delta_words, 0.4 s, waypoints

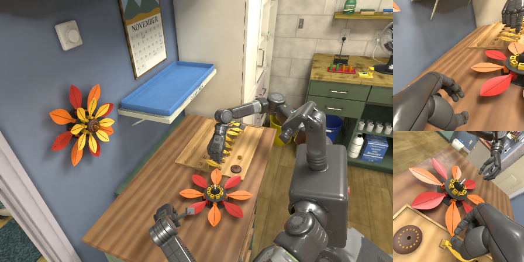R 61 844 944, 1 100 2, -43 2 -90, 0, tips 16 36 123, 16 56 124, 6 44 73, -10 40 65, -22 39 58. L -138 857 620, 23 93 30, 45 17 -88, 26, tips 15 -26 124, 24 -68 126, 6 -67 125, -10 -40 66, -21 -39 60. Base. Camera 920, -4 57 82, 100 6 0

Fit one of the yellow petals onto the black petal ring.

R right 2 down 13 away 10 tipaway 0 open 8t500494502i499507502m500500501r500500502l501500501 L near 1 close 1t500500500i500500500m500500500r500500500l500500500 B500500500
